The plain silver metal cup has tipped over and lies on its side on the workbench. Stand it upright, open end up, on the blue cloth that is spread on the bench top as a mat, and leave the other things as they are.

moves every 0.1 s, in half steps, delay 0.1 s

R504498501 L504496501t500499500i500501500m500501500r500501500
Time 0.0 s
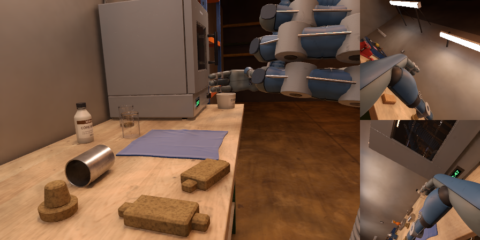C511 R558511544455495411411508545154t526483696i537667699m507668700r478668694e647417598 L533496331419497558553536576153t526517696i537333699m507332700r478331694e614418287

L496496507t500491502i500509501m500509500r500509500
L484496515498502500500t500489502i500512501m500512500r500512500
R502496502 L458496532493506496500t500484501i500514501m500512500r500512500
L430496548481512492500i500512500m500512500r500512500
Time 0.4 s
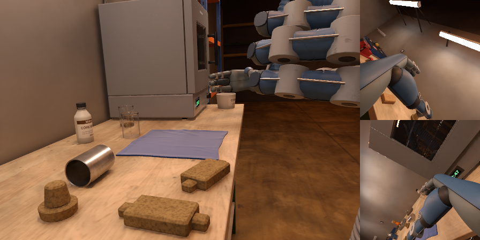C511 R558511544455495411411508545154t526483696i537667699m507668700r478668694e647417598 L530496333420497559554537575134t527505699i537346700m507344700r478343694e614418287

L406496564472520488500t500491499i500511500m500512500r500512500
L392498573464524486500t500501500i500499500m500501500r500507500
L385502577461526483500t500490501i500505501m500503500r500505500
L381506579459526483500t500495500i500503500m500504500r500503500
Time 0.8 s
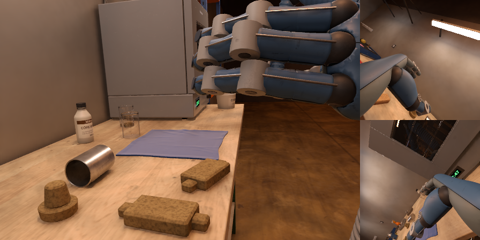C511 R557511544455495411411508545154t526483696i537667699m507668700r478668694e647417597 L514498344428513569566544561119t527498698i537353700m507351700r478354694e607411295

L381510579459526481500t500490500i500506500m500504500
L378514580459526481500t500481500i500510500m500507500
L378516580459526481500t500501500i500498500m500501500
L378520580457524482500t500507499i500497499m500501500
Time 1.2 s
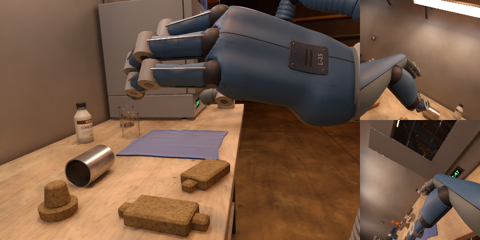C511 R557511544455495411411508545154t526483696i537667699m507668700r478668694e647417598 L494502357444534575579548538094t527481699i537363700m507359700r478356694e597403310

R504498501 L380524580457524482500i500495499
L382526581456522484500
L382530581458522485500t500501500
L382534581458522485500
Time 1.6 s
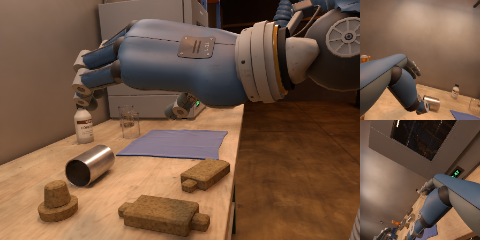C511 R557511544455495411411508545154t526483696i537667699m507668700r478668694e647417598 L475509370461556573588545512109t527493698i537358699m507358700r478357694e586401328

L384538583458522487500
L385542586458522487500
L390548585457522489500
L395554586459520489500
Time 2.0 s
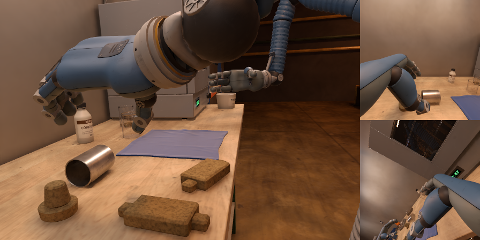C511 R557511544455495411411508545154t526483696i537667699m507668700r478668694e647417598 L456518383480574564592536487109t527493698i537358699m507358700r478357694e574408348

L409558581467516493500
L429558573476508497500
L451552555487502503500
L474540537
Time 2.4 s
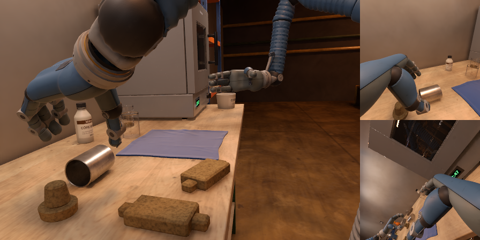C511 R557511544455495411411508545154t526483696i537667699m507668700r478668694e647416598 L444529394491584553592527473109t527493698i537358699m507358700r478357694e565421364

L489524520
L498510510
hold
hold
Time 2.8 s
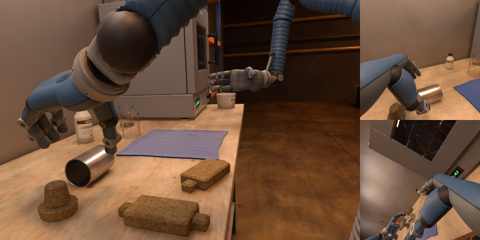C511 R558511544455495411411508545154t526483696i537667699m507668700r478668694e647416598 L442532397488584553592529474109t527493698i537358699m507358700r478357694e564424365

hold
hold
hold
L504494499
L507492497
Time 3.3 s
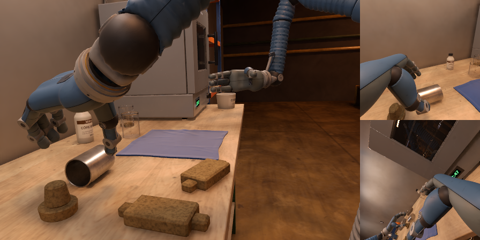C511 R558511544455495411411508545154t526483696i537667699m507668700r478668694e647417598 L442532397487584552592530474109t527493698i537358699m507358700r478357694e564424365

hold
hold
hold
L501504504t500498500i500503500m500502500r500502500
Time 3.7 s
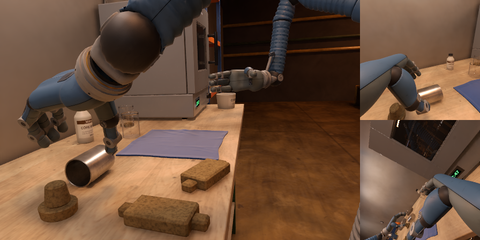C511 R558511544455495411411508545154t526483696i537667699m507668700r478668694e647417598 L442532397487584552592530474109t527493698i537358699m507358700r478357694e564423365

L500516510t500489500i500511500m500510500r500510500
L499536522498500500500t500495500i500503500m500501500r500507500
L497552532t500485500i500507500m500504499r500506500
L495562540500498500500t500496500m500505500r500504500
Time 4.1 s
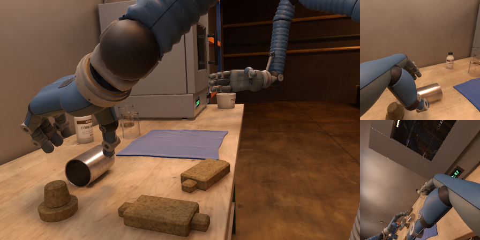C511 R558511544455495411411508545154t526483696i537667699m507668700r478668694e647417598 L441537400488585552592529474095t527484698i537364700m507362699r478364694e563427367

L495566544500498500500t500491500i500507500m500505500
L495560540t500502500i500502500r500502500
L497552534m500501500
L499536524i500499500
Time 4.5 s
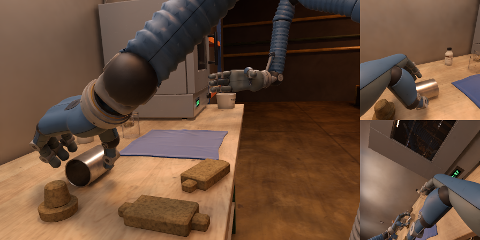C511 R558511544455495411411508545154t526483696i537667699m507668700r478668694e647417598 L440547406489585552592528474085t527480698i537370699m507367699r478368694e561436370

L501524516
hold
Lt500501500
hold
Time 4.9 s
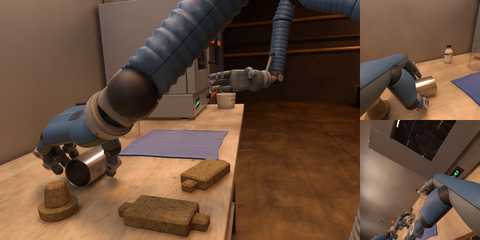C511 R558511544455495411411508545154t526483696i537667699m507668700r478668694e647417598 L439551408488585552592529475087t527481698i537369699m507368699r478368694e560438371

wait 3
L504496501
hold
hold
Lt500495500i500505500m500505500r500505500
hold
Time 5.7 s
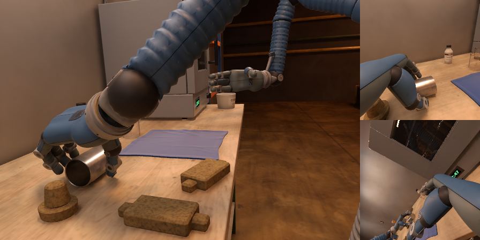C511 R558511544455495411411508545154t526483696i537667699m507668700r478668694e647417598 L439551409488585552592529475086t527481698i537370700m507369699r478369694e560438371

Lt500495500i500505500m500505500r500505500
Lt500496500i500505500m500505500r500505500
Lt500496500i500505500m500505500r500505500
Li500505500m500505500r500505500
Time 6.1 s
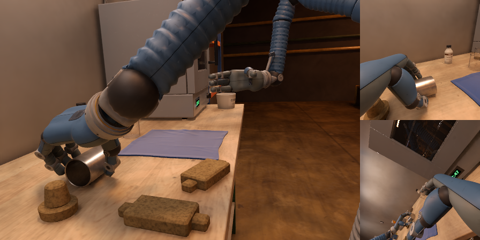C511 R558511544455495411411508545154t526483696i537667699m507668700r478668694e647417598 L439551409488585552592529475072t527475698i537377700m507376699r478376694e560438371

Lt500496500i500505500m500505500r500505500
Lt500496500i500505500m500505500r500505500
Lt499500500i501500500m499500500r500505500
Lt500488498i500505499m500502499
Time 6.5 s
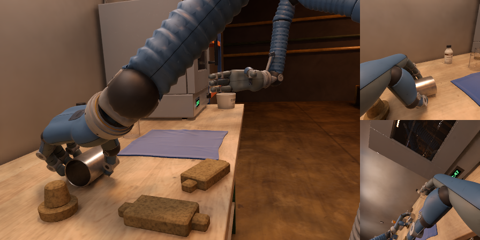C511 R558511544455495411411508545154t526483696i537667699m507668700r478668694e647417598 L439551409488585552592529475068t527474698i537380700m507380700r478382694e560438371

Lt501476496i500512498m500505498
Lt502468494i499517497m501509498r500505499
L504488501
L504476501t502468494i499520497m500511498
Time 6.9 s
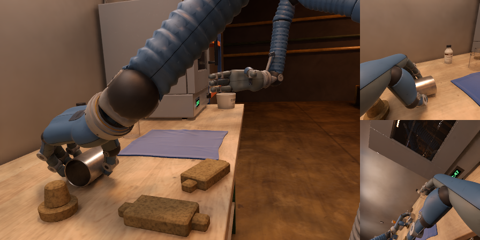C511 R558511544455495411411508545154t526483696i537667699m507668700r478668694e647417598 L440551409488585552592529475064t527471698i537380699m507380699r478383694e560438371

L510454508497502503500
L519432518490508510500
L530420533482514519500i500519496
L540422543475518523500
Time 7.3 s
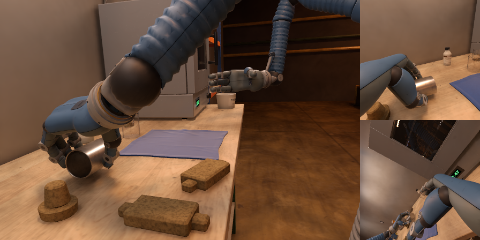C511 R558511544455495411411508545154t526483696i537667699m507668700r478668694e647417598 L441543411485586549590532471064t527471698i536381700m507381699r478384693e562429373

L548432553472522527500
L553444559469524528500
L554454563469524528500
L557460566471524529500
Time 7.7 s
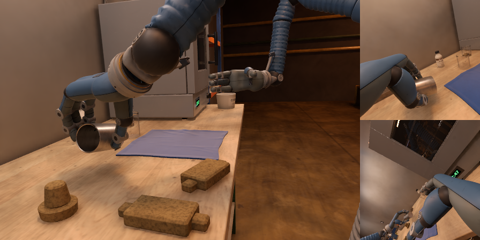C511 R558511544455495411411508545154t526483696i537667699m507668700r478668694e647417598 L448534419474590536580541455064t527471698i537382700m507381699r478384693e568414380

L559466568471524529500
L563472569471526529500
L562476571469526528500
L562482571469526528500
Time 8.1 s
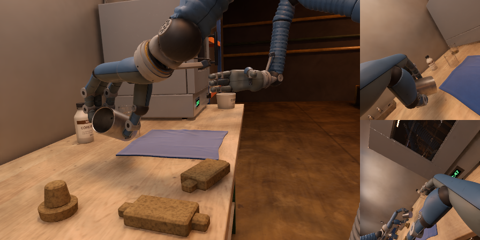C511 R558511544455495411411508545154t526483696i537667699m507668700r478668694e647417598 L457529430462589524565545439064t527471698i537382700m507381699r478384693e574404392

L564486571470524526500
L564490571470524526500
L564492571469524528500
L562494571469524528500
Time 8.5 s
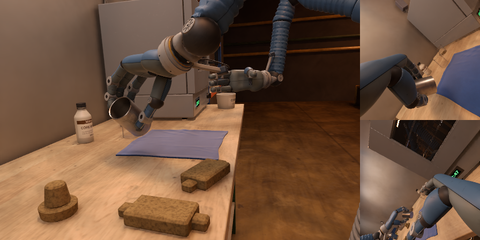C511 R558511544455495411411508545154t526483696i537667699m507668700r478668694e647417598 L466527441449585515549542424064t527471698i537382700m507381699r478384693e581399407

L563498569469524528500e537502586
L563502569469524528500t500467493m501509498e528500559
L563504567471524529500e521496535
L561506566471524529500e517494524
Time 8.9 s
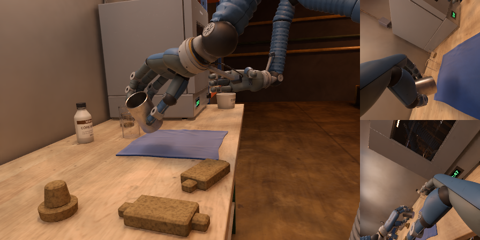C511 R558511544455495411411508545154t526483696i537667699m507668700r478668694e647417598 L475527452436577508531535412064t527471698i537382700m507381699r478384693e588397420

L561510566471524529500e512498519
L563514567471524529500e508502518
L561514566471524529500e506506518
L562518565471524529500e502510517
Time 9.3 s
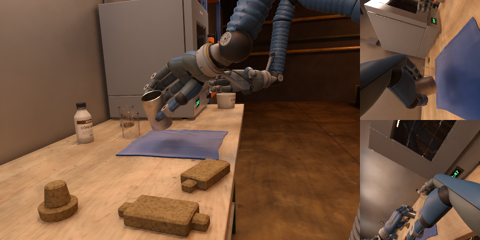C511 R558511544455495411411508545154t526483696i537667699m507668700r478668694e647417598 L484528463425565504515523404064t527471698i537382700m507381699r478384693e592396425

L560524564471524529500e497518516
L557530559471522529500e491524514
L552536552474520525500e483532511
L546540545479518522500e477538509
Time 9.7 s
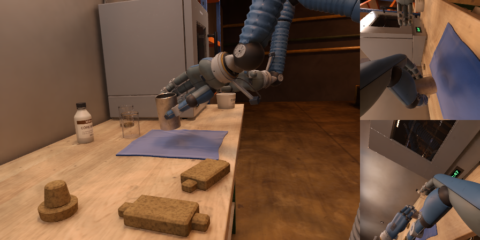C511 R558511544455495411411508545154t526483696i537667699m507668700r478668694e647417597 L492533473415552503501507400064t527471698i537382700m507381699r478384693e592398428

L536540534484514515500e471540500
L524536522e467538491
L512524509e470530485
L506512501e477520485
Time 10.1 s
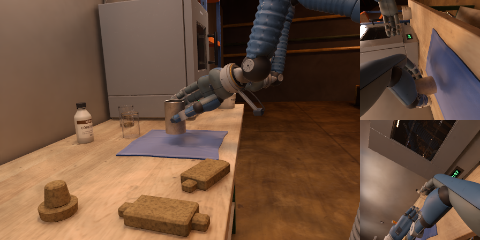C511 R558511544455495411411508545154t526483696i537667699m507668700r478668694e647416597 L496539478411546504495499400064t527471698i537382700m507381699r478384693e589403429

Le484514488
hold
hold
L502504498e484516490
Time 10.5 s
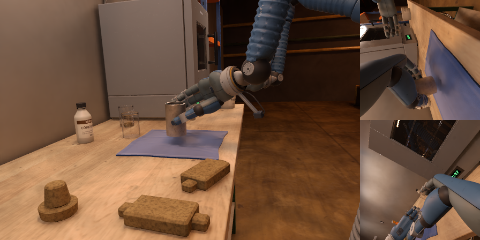C511 R558511544455495411411508545154t526483696i537667699m507668700r478668694e647416597 L497540479412547505494500400064t527471698i537382700m507381699r478384693e588403427

L500514498502502500500e473524482
L501524496e460534469
L501530496e452538457
L503526497502500500500e454536455
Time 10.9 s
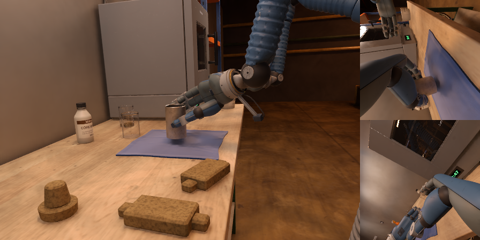C511 R558511544455495411411508545154t526483696i537667699m507668700r478668694e647416597 L496544479412547506494500400064t527471698i537382700m507381699r478384693e584406423

L505518497e463530461
Le475522474
hold
hold
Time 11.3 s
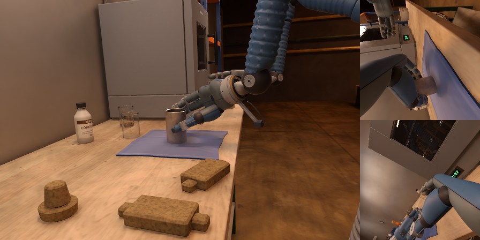C511 R558511544455495411411508545154t526483696i537667699m507668700r478668694e647416597 L497546478412546506494501400064t527471698i537382700m507381699r478384693e580409418

Lt499467493
hold
L500496498
Lt500483498i500509499m500505499r500502500
L502496498t501500500i500500501m500501500r500501500
L505496497t500501500i500498500m500499500r500499500
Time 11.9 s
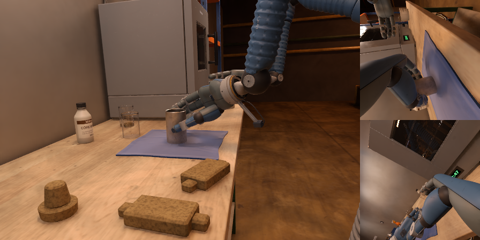C511 R558511544455495411411508545154t526483696i537667699m507668700r478668694e647417597 L496546479412547506494501400065t527472698i537381700m507381700r478384694e580409418

Lt500502500i500497500m500497500r500497500
Lt500503500i500496500m500496500r500495500
L503496497t499507500i500492500m500492500r500489500
L507494497t499514500i500485500m500485500r500482500
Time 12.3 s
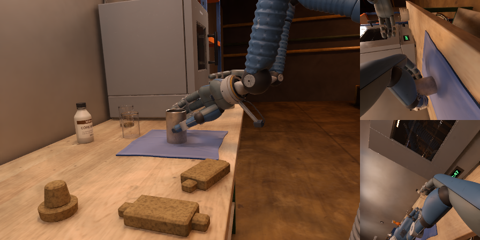C511 R558511544455495411411508545154t526483696i537667699m507668700r478668694e647417597 L497546479412547506494501400072t527475698i537377700m507377700r478380694e580409418

L511492496t499519500i500479500m500479500r500479500
L526482495t500518500i500481500m500481500r500480500
L545470491
L566452488i500496499
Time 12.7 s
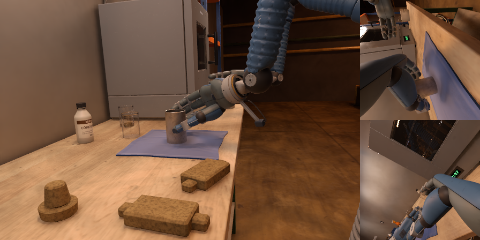C511 R558511544455495411411508545154t526483696i537667699m507668700r478668694e647417597 L499545478412547506494501400116t526496698i537354700m507354700r478355694e581406418

L582434481t500501500
L589418474
L588404464e560408480
L575398457e562406468
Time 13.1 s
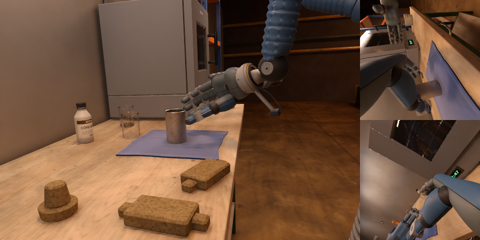C511 R558511544455495411411508544154t526483696i537667699m507668700r478668694e647417597 L512534475412547506493501400120t526499698i537352699m507352700r478352694e590393417

L559400453e560412458
L541416460e551428462
L526438467
L513460478
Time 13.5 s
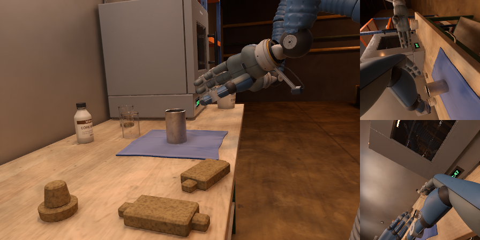C511 R558511544455495411411508544154t526483696i537667699m507668700r478668694e647417597 L522519469412547506493501400120t526499698i537352699m507352700r478352694e599379410

L507478487
hold
hold
hold
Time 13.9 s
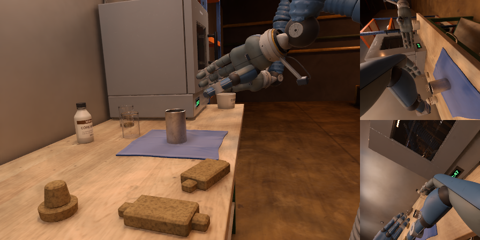C511 R558511544455495411411508545154t526483696i537667699m507668700r478668694e647417597 L523516467412547506494501400120t526499698i537352699m507352700r478352694e601377409

hold
hold
L499498496
hold
hold
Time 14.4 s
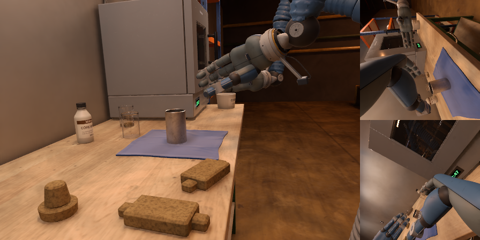C511 R558511544455495411411508545154t526483696i537667699m507668700r478668694e647417597 L522516467412547506494501400120t526499698i537352699m507352700r478352694e601377409

hold
hold
hold
hold
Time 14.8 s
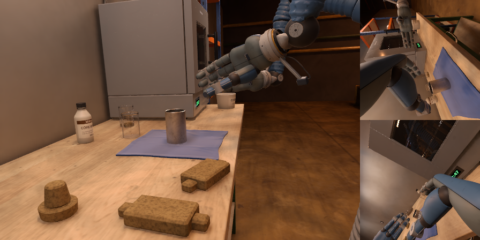C511 R558511544455495411411508545154t526483696i537667699m507668700r478668694e647417597 L522516467412547506494501400120t526499698i537352699m507352700r478352694e601377409

hold
hold
hold
hold
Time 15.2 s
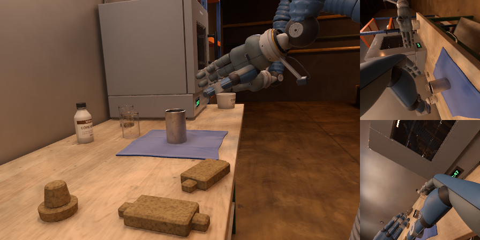C511 R558511544455495411411508545154t526483696i537667699m507668700r478668694e647417597 L522516467412547506494501400120t526499698i537352699m507352700r478352694e601377409

done
